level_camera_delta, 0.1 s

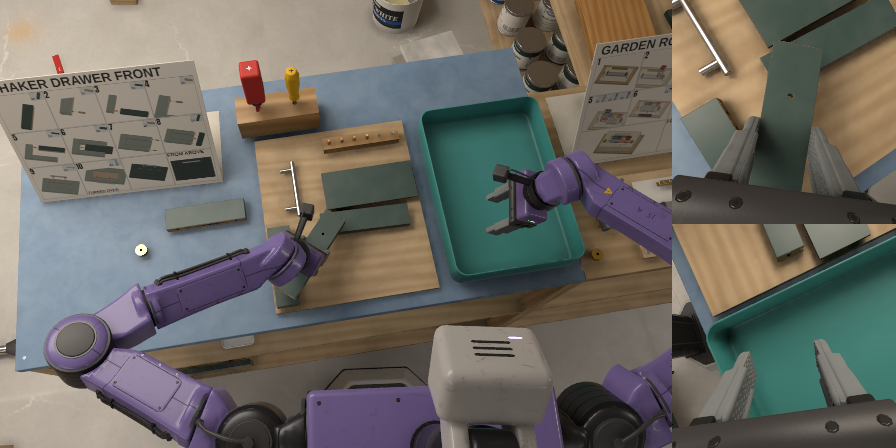R 316 1061 398, -37 93 4, 10 0 100, 60. L -56 1125 343, 23 90 36, 85 0 -53, 49. Base. Camera 2066, 0 94 34, 100 0 0

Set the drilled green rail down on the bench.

R500500500500500500500 L416500486499450501490 B500500500
